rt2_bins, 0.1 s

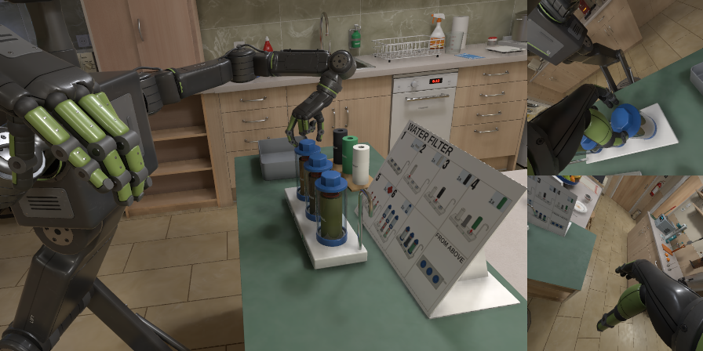R 310 -383 462, 0 0 -100, 100 0 0, 96, tips 15 -12 123, 21 106 124, 4 106 125, -13 107 122, -28 104 102. L 437 377 218, 1 0 -100, 89 46 0, 58, tips 15 -11 124, 24 -83 126, 6 -84 125, -10 -40 66, -22 -39 59. Base. Camera 543 -652 595, -21 88 -42, 98 19 -9

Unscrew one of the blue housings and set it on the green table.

0 128 128 128 128 128 128 0 128 128 128 128 128 128 128 128 128 128 128 128 128 128 128 128 129 128 127 128 127 102 128 128 128 128 128 128 128 128 128 128 128 128 128 128 128 128 128 128
